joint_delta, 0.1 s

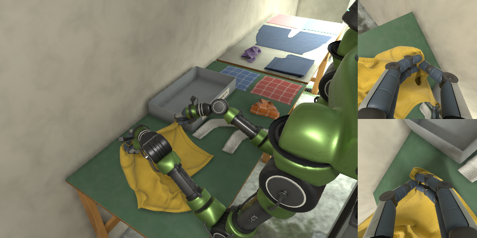R joints -1 8 107 37 -47 115, 688 -165 155, 68 0 -73, -52 -71 -48, 0, tips 0 -8 145, 12 4 146, -12 2 147. L joints -2 14 117 24 -55 138, 688 167 253, 68 0 -73, 60 -57 56, 0, tips 0 11 144, 12 0 146, -12 -1 145. Torso joints 601. Base. Camera 39 663 1004, 48 -61 -62, -80 -59 -4

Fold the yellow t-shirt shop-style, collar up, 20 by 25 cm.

R501532436509511487500t500529481i500478488m500476486 L504522440513522483500t500473484i500522487m500520488 B500500500
